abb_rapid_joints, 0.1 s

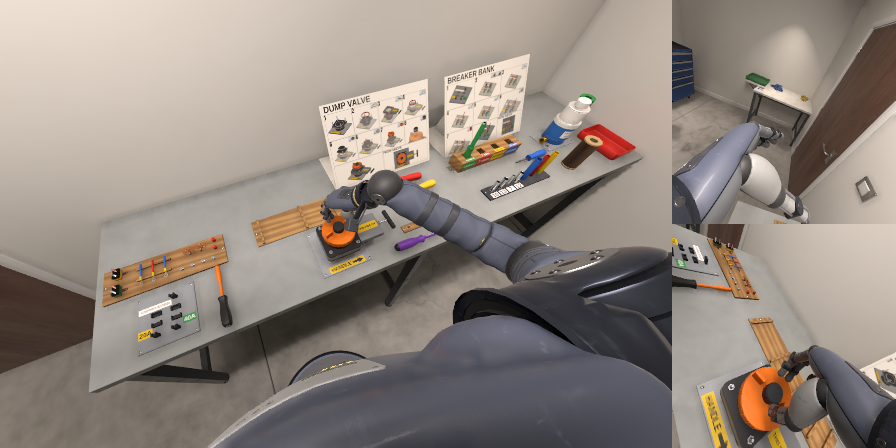R joints 15 42 -32 113 40 -63 4, 474 -183 1015, 0 -1 -100, 82 58 -1, 42, tips 15 19 125, 23 76 125, 7 75 125, -10 40 66, -21 39 60. L joints -1 139 22 138 -97 102 14, 398 403 1464, 74 40 -54, 48 -88 0, 96, tips 15 12 123, 21 -106 124, 4 -106 125, -13 -107 122, -28 -104 102. Torso joints 915. Base. Head -22 57. Camera 114 -27 1613, 50 -20 -84, -38 -92 0
T_ROB_R: MoveAbsJ [14.6,41.7,-32.2,113.0,40.2,-63.1,4.4], vmax, fine, tool0;
T_ROB_R: g_MoveTo 41.5;
T_ROB_R: Set_thumb [15.1,18.7,124.6];
T_ROB_R: Set_index [23.5,75.5,125.3];
T_ROB_R: Set_middle [6.7,74.9,125.3];
T_ROB_R: Set_ring [-9.6,40.0,65.7];
T_ROB_R: Set_little [-21.3,39.1,59.7];
T_ROB_L: MoveAbsJ [-1.1,139.3,22.1,138.0,-96.6,102.3,13.7], vmax, fine, tool0;
T_ROB_L: g_MoveTo 96.0;
T_ROB_L: Set_thumb [15.1,12.0,123.1];
T_ROB_L: Set_index [21.1,-105.7,124.2];
T_ROB_L: Set_middle [4.0,-106.2,125.3];
T_ROB_L: Set_ring [-12.5,-106.9,121.5];
T_ROB_L: Set_little [-28.1,-104.4,102.2];
Set_torso [915.4];
Set_base [0.0,0.0,0.0];
Set_head [-22.3,57.3];

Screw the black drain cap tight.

T_ROB_R: MoveAbsJ [15.4,43.2,-33.1,110.9,46.1,-59.8,-2.5], vmax, fine, tool0;
T_ROB_R: g_MoveTo 41.7;
T_ROB_R: Set_thumb [15.2,18.5,124.6];
T_ROB_R: Set_index [23.5,75.7,125.3];
T_ROB_R: Set_middle [6.7,75.0,125.2];
T_ROB_R: Set_ring [-9.6,40.0,65.8];
T_ROB_R: Set_little [-21.1,39.2,59.8];
T_ROB_L: MoveAbsJ [-0.9,139.0,21.9,138.1,-96.7,102.3,13.5], vmax, fine, tool0;
Set_head [-22.2,57.2];
